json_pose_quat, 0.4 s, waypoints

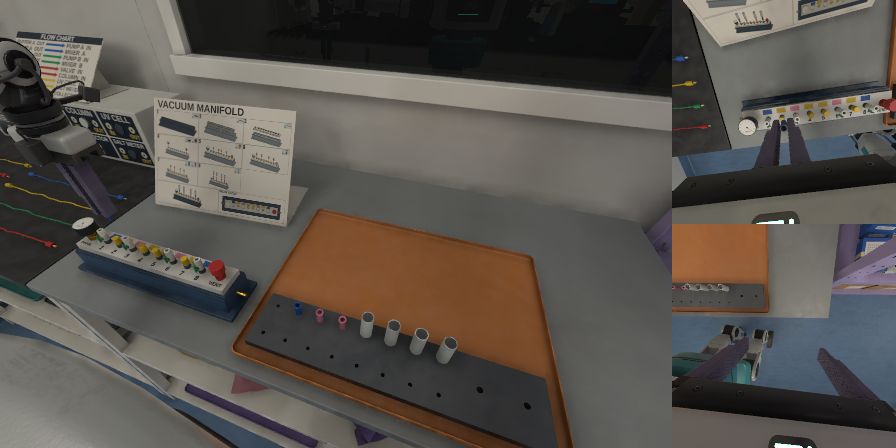R 307 -316 405, 0 0 -100, 0 -100 0, 128. L 331 654 176, 0 -1 -100, 14 -99 1, 14. Base. Head 27 42. Camera 144 38 534, 66 34 -67, 45 -89 0
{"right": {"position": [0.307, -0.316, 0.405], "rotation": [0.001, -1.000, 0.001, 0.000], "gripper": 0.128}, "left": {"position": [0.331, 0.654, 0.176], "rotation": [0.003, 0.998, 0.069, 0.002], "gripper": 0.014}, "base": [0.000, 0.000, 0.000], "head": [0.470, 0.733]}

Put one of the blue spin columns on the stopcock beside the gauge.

{"right": {"position": [0.308, -0.315, 0.404]}, "left": {"position": [0.314, 0.695, 0.156], "rotation": [0.001, 0.998, 0.068, 0.002], "gripper": 0.000}, "head": [0.472, 0.733]}
